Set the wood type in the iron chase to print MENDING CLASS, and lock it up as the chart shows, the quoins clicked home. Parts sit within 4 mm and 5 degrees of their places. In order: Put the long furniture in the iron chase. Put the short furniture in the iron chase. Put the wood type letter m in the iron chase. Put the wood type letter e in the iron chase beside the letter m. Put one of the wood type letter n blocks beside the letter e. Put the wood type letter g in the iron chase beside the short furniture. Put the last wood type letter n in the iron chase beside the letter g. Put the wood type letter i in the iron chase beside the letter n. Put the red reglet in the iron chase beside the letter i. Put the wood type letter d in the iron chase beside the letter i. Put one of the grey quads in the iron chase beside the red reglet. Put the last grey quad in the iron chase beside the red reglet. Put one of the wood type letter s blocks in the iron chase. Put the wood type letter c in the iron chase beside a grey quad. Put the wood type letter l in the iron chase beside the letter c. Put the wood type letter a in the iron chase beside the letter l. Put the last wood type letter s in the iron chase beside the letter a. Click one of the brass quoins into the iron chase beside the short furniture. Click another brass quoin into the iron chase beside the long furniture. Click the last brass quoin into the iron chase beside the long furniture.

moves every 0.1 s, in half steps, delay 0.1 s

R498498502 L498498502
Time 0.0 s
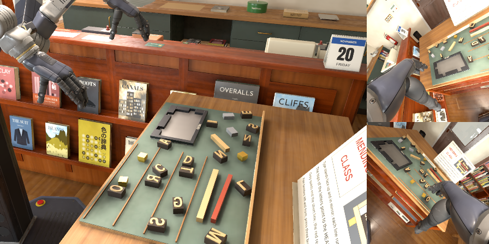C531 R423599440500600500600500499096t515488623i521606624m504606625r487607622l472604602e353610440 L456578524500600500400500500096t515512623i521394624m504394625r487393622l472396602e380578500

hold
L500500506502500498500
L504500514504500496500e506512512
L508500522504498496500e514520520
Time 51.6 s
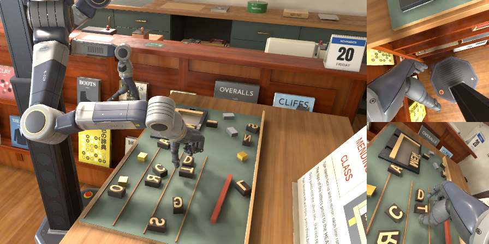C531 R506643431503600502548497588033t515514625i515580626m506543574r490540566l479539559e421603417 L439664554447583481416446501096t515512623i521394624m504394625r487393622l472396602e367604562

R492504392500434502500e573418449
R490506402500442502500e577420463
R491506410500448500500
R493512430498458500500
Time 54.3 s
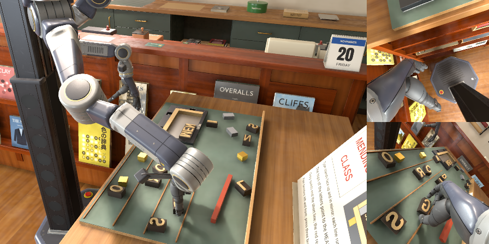C531 R503652403500600503490497599032t515514625i515579626m506543574r490540566l479539559e447584413 L439664554447583481416446501096t515512623i521394624m504394625r487393622l472396602e367604562

Rt500505500i500495500
Rt500504500i500494500
Rt500504500i500494500
Rt500504500i500497500
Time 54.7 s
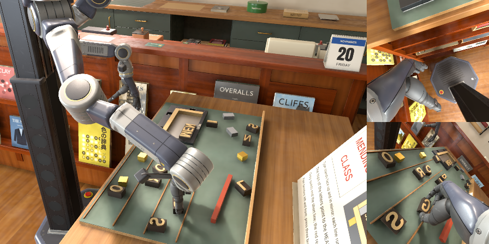C531 R503652403500600503490497599024t515519625i515573626m506543574r490540566l479539559e447584413 L439664554447583481416446501096t515512623i521394624m504394625r487393622l472396602e367604562

Rt500504499i501496499
Rt500508498i501491498m500500498r500500498l500500498
Rt501511497i502487497m500500497r500500497
Rm500500497l501500497
R498492504t501512498i501488498m500500497r500500497
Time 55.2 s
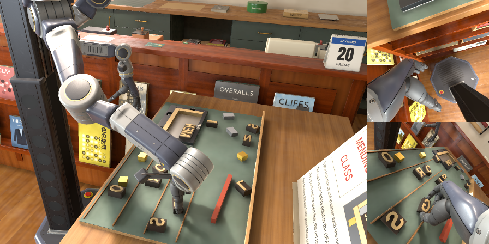C531 R503652402500600502490497600023t515520624i515572625m506543572r490540564l479539558e447584413 L439664554447583481416446501096t515512623i521394624m504394625r487393622l472396602e367604562

R498484504m500500497r500500497l501500497
R498474502m500500497
R498464500m500500497r500500497l500500498
R500462510500504500500m500500497l500500498
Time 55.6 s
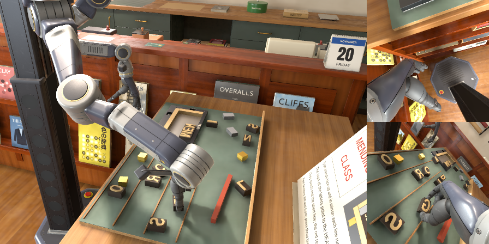C531 R503649403500600502490498600023t515520624i515572625m506543568r490540561l479539555e445583411 L439664554447583481416446501096t515512623i521394624m504394625r487393622l472396602e367604562

R502470528500512500500e466506489
R503480556500524500500m500500497r500501498l500501498e448526491
R505484586500538500500e432550501
R510486608500550500500e428562513
